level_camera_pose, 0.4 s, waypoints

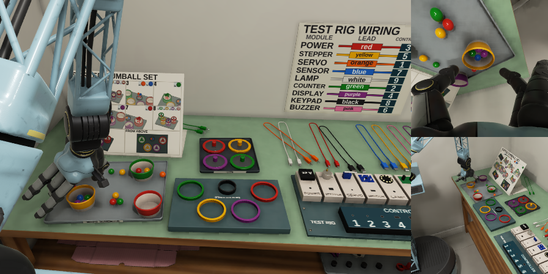R -357 596 664, -36 90 26, -66 -4 -75, 91, tips 0 -58 176, 30 121 160, 0 56 178, -30 121 160. Camera 679, 1 54 84, 100 -1 0
R411649416464590526434496425091t500500500i500500500m500500500r500500500

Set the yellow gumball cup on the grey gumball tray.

R411650416464590526434496425092i500502498r500505496
